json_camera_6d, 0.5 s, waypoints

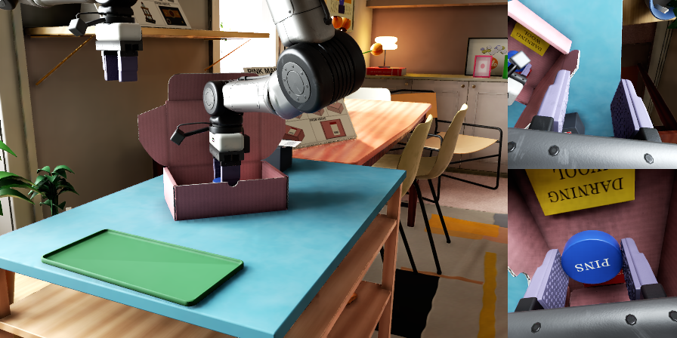R -58 21 1058, 0 97 25, -29 -24 93, 55. L -279 -197 1037, 0 97 24, -73 -17 67, 45. Base. Camera 341, 0 -97 -25
{"right": {"position": [-0.058, 0.021, 1.058], "rotation": [-0.958, 0.070, -0.280, -0.288, -0.235, 0.928], "gripper": 0.055}, "left": {"position": [-0.279, -0.197, 1.037], "rotation": [-0.688, 0.173, -0.705, -0.726, -0.171, 0.666], "gripper": 0.045}, "base": [0.000, 0.000, 0.000]}

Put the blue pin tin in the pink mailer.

{"right": {"position": [-0.059, 0.061, 1.071], "rotation": [-0.958, 0.069, -0.279, -0.288, -0.237, 0.928], "gripper": 0.052}, "left": {"position": [-0.279, -0.197, 1.037], "rotation": [-0.688, 0.173, -0.705, -0.726, -0.171, 0.667], "gripper": 0.045}, "base": [0.000, 0.000, 0.000]}
